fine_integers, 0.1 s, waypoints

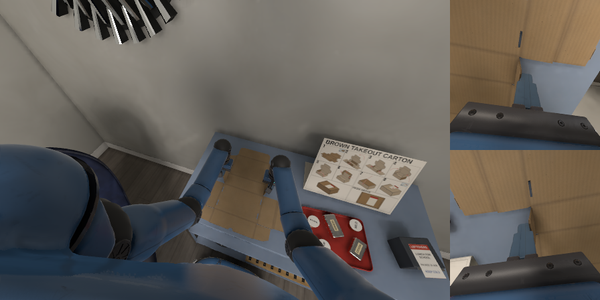R 561 -51 865, 0 0 -100, -1 100 0, 0. L 560 206 865, 0 0 -100, -1 100 0, 0. Base. Head 20 52. Camera 102 26 1700, 58 21 -79, 34 -94 0
56140,-5133,86531,-136,31374,-41,0,55991,20597,86536,86,-31396,-34,0,0,0,0,3519,9085

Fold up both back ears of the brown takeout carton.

55934,-4101,87108,0,31417,-2,0,55960,19354,87155,-19,-31415,-28,0,-13,18,-3,3529,9084
